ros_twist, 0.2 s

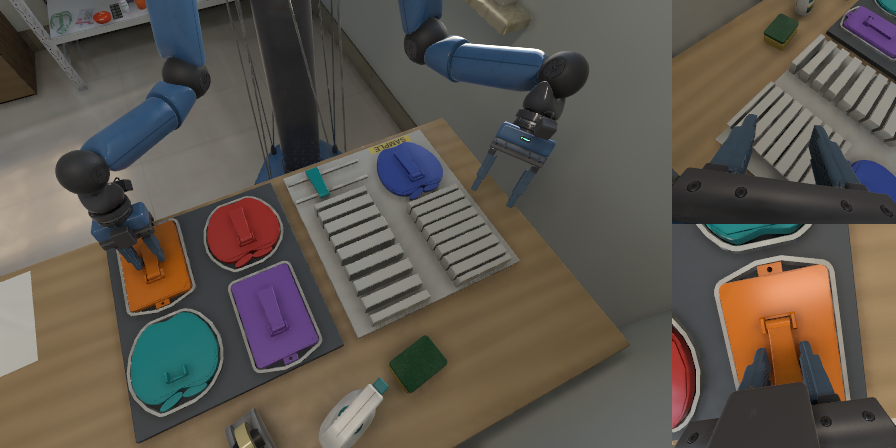R 492 -438 45, 31 4 -95, 14 -99 0, 36. L 614 258 168, 45 -52 -73, -77 -64 -2, 60. Base. Camera 901 -142 741, -47 14 -87, 29 96 0

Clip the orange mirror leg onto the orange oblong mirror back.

right_twist: {linear: {x: 0.016, y: 0.001, z: 0.027}, angular: {x: 0.00, y: 0.00, z: 0.00}}
right_gripper: {position: 0.043}
left_twist: {linear: {x: 0.000, y: 0.000, z: 0.000}, angular: {x: 0.00, y: 0.00, z: 0.00}}
left_gripper: {position: 0.060}
cmd_vel: {linear: {x: 0.000, y: 0.000}, angular: {z: 0.00}}
